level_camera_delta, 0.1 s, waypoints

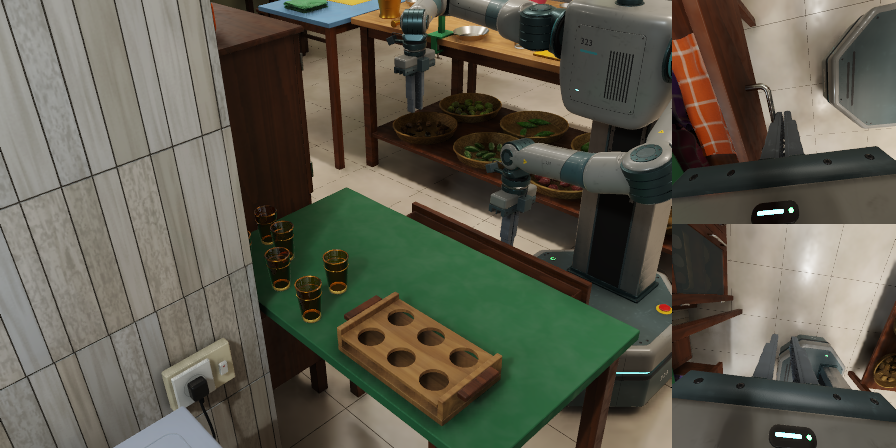R 192 781 1936, 0 100 -1, 76 0 64, 22. L 376 981 1435, -7 100 -6, 76 9 64, 3. Base. Camera 1648, -3 52 85, 100 7 0

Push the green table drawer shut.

R500500500500499500500 L471500475500500502504 B500500500
